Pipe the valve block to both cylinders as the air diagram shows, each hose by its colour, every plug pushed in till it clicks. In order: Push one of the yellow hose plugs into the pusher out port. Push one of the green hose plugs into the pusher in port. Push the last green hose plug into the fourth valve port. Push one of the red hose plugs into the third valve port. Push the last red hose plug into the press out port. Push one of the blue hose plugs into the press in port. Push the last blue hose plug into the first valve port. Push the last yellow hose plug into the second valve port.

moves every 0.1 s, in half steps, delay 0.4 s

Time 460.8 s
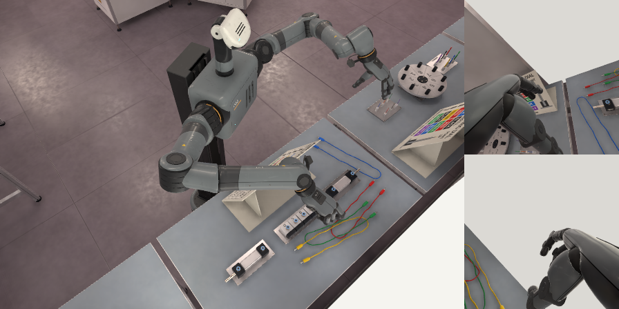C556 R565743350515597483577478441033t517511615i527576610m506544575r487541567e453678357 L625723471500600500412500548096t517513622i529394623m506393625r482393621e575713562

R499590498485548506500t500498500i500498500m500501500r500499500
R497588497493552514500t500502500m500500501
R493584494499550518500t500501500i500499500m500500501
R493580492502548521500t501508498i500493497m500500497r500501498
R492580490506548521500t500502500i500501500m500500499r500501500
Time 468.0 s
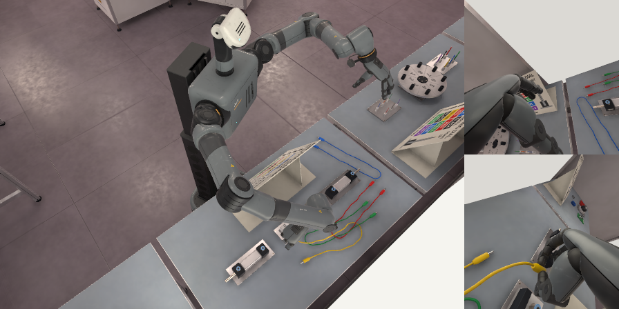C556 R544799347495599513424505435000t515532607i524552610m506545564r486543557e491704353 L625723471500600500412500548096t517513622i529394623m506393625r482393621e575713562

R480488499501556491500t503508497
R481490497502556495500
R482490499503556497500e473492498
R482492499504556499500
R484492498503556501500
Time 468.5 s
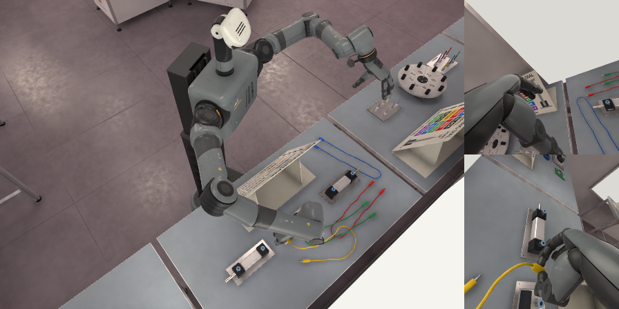C556 R539795347516598510403518482000t516532607i524552610m506545563r486543556e479703350 L625723471500600500412500548096t517513622i529394623m506393625r482393621e575713562

R486492497501558504500
R486494497502558506500t503509497r500500501
R485496495505556507500
R487496494506556509500t503508497
R488496496504554511500t504509497
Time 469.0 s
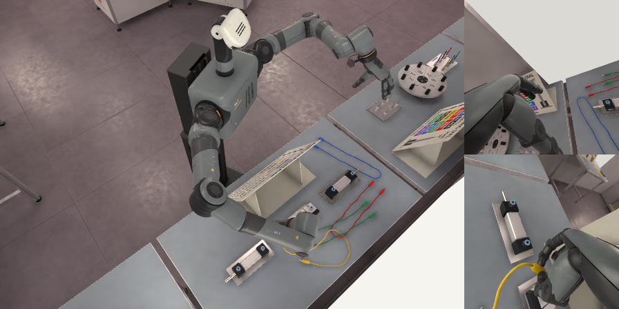C556 R534793346522598501408520534001t516531607i524552610m506545563r486543556e472703349 L625723471500600500412500548096t517513622i529394623m506393625r482393621e575713562

R490494496505554513500t503508497
R490496496506554515500
R491498493505554517500
R491498493506552519500
R490498491508552520500
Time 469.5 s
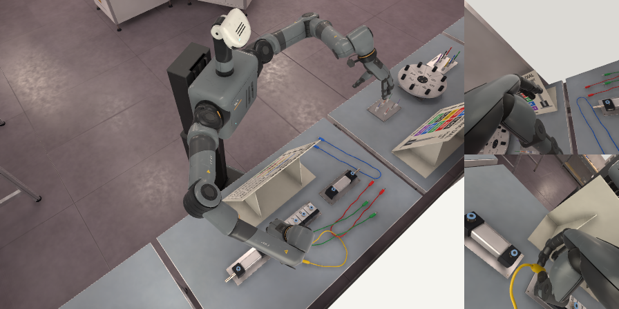C556 R530791344513599495438512577001t516531607i524552610m506545563r486543557e468704348 L625723471500600500412500548096t517513622i529394623m506393625r482393621e575713562

R490500491508552520500e500502500
R492502490509552522500
R494500490509552522500
R492502490508550525500
R491502489509548527500
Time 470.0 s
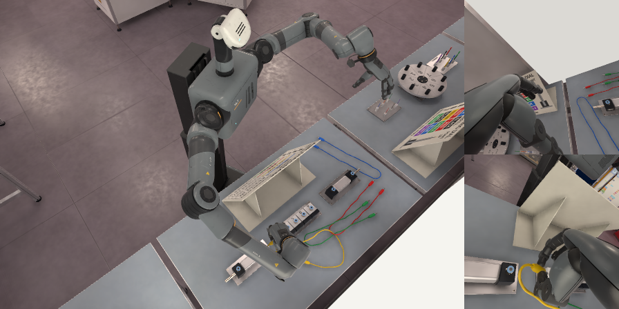C556 R527791343494600499483500598001t516531607i524552610m506545563r486543557e466706348 L625723471500600500412500548096t517513622i529394623m506393625r482393621e575713562

R493502488511550528500
R493504488511548528500
R494506485511548528500
R494508485511548528500
R494508485514546529500
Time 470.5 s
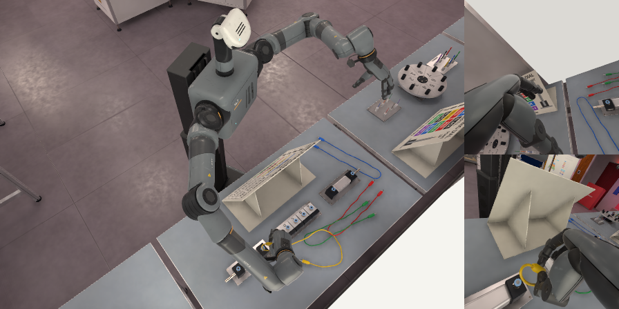C556 R524791340474595515531494595001t516531607i524552610m506545563r486543557e467709348 L625723471500600500412500548096t517513622i529394623m506393625r482393621e575713562

R492508486514546529500
R493510483514546529500
R493510483515546531500
R493514483515546531500
R495516483515544531500t503508498
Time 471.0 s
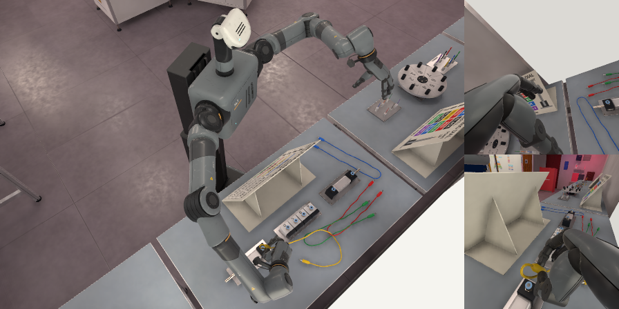C556 R522792337462583541571498570001t516531607i524552610m506545563r486543557e468714348 L625723471500600500412500548096t517513622i529394623m506393625r482393621e575713562

R494516481516542528500t503509497i499488491m500500501
R495516483515538526500t503508497i499489491
R496518484513532523500
R497520486509526518500
R498522490504516511500i499489492
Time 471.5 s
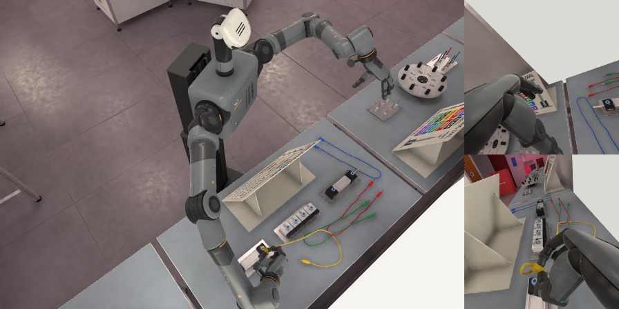C556 R521795334465564568593515535001t516531607i524552610m506545563r486543557e467720348 L625723471500600500412500548096t517513622i529394623m506393625r482393621e575713562

R500520494502508506500
R501512497
hold
R500500500
hold
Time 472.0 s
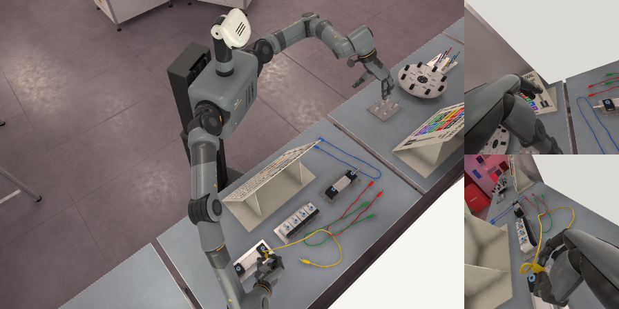C556 R520799330475550583595530511001t516531607i524552610m506545564r486543557e468726349 L625723471500600500412500548096t517513622i529394623m506393625r482393621e575713562

hold
hold
hold
hold
hold
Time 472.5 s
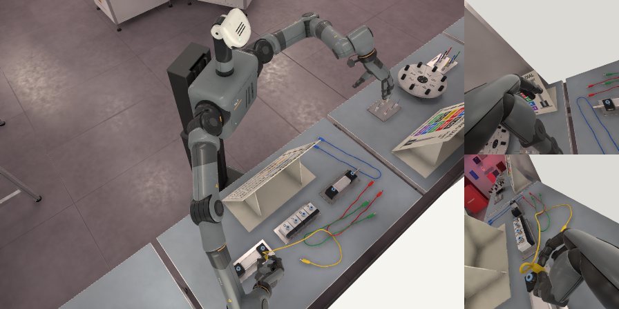C556 R520801330475550583595531510001t516531607i524552610m506545564r486543557e469728350 L625723471500600500412500548096t517513622i529394623m506393625r482393621e575713562

hold
hold
hold
hold
hold
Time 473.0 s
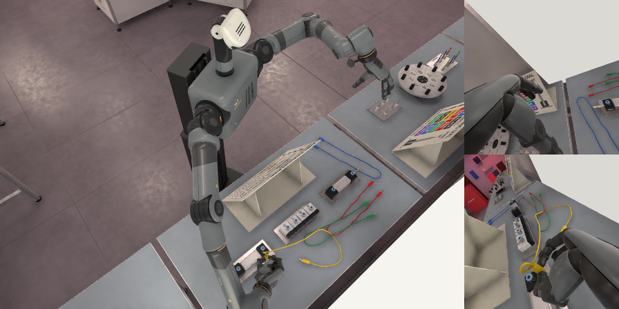C556 R520801330475550583595531510001t516531607i524552610m506545564r486543557e469728350 L625723471500600500412500548096t517513622i529394623m506393625r482393621e575713562

hold
R498502512504500500500
R495506524509500501500
R493508535512500502500e491486499
R490508541513502501500e490488496
R492506540512502502500
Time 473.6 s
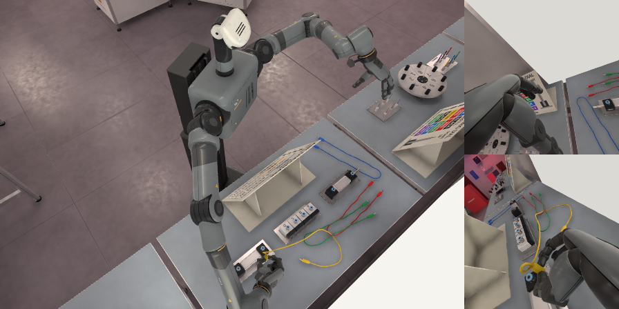C556 R520801330475550583595531510001t516531607i524552610m506545564r486543557e469728350 L625723471500600500412500548096t517513622i529394623m506393625r482393621e575713562

R493506535510500503500
R496506521506500500500
R499508509504500500500
R501506504
hold
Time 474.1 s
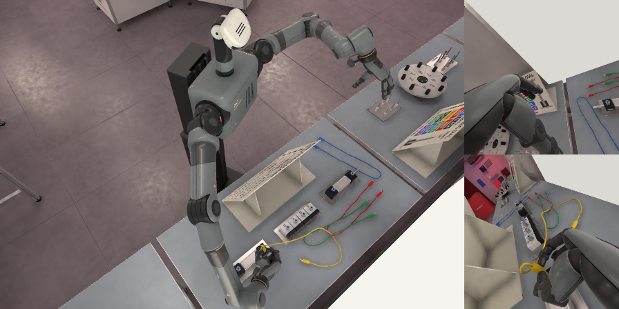C556 R519803339475541588594531513001t516531607i524552610m506545564r486543557e466726349 L625723471500600500412500548096t517513622i529394623m506393625r482393621e575713562

hold
hold
hold
R498504501
R498508501
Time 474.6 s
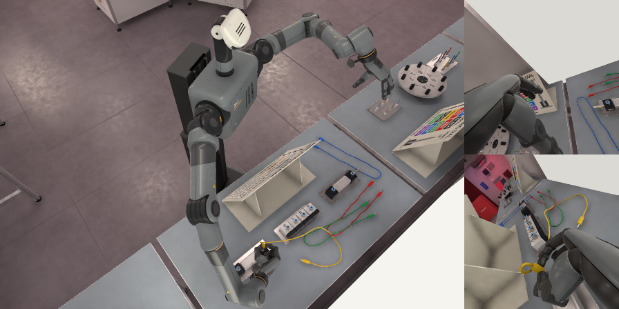C556 R518804342475538589594531514001t516531607i524552610m506545564r486543557e466727349 L625723471500600500412500548096t517513622i529394623m506393625r482393621e575713562

R498512501
R498514501
R500510500t504508498i499488491
Rt504510497i499487489
Rt504512496i499485488
Rt504514495i499484487
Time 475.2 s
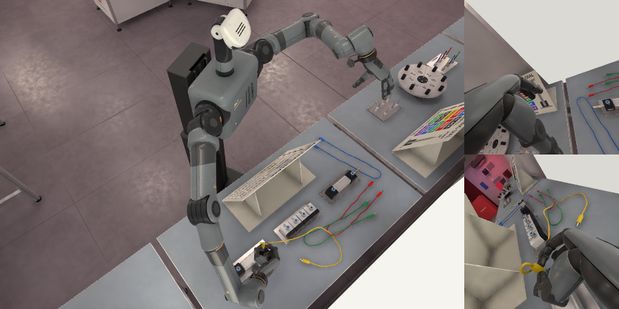C556 R518806342475538589594531514001t516531607i524552610m506545564r486543557e466728349 L625723471500600500412500548096t517513622i529394623m506393625r482393621e575713562

R497504499499500498500t504517493i499482484
R497510499t504519492i498480483
R499518498501500497500
R500522500
R500524500501500497500
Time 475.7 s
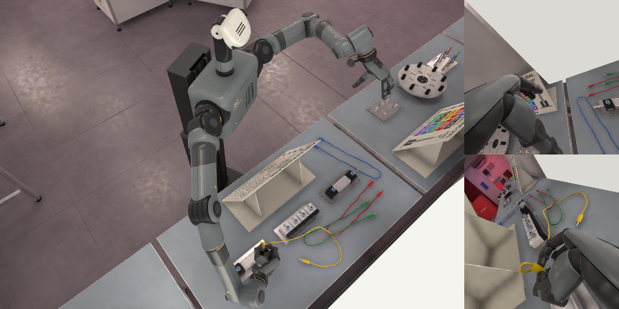C556 R518806342475538589594530514001t517531607i524552610m506545564r486543557e467729350 L625723471500600500412500548096t517513622i529394623m506393625r482393621e575713562

R499520498
Rt503520490i499482485
hold
hold
R500506500
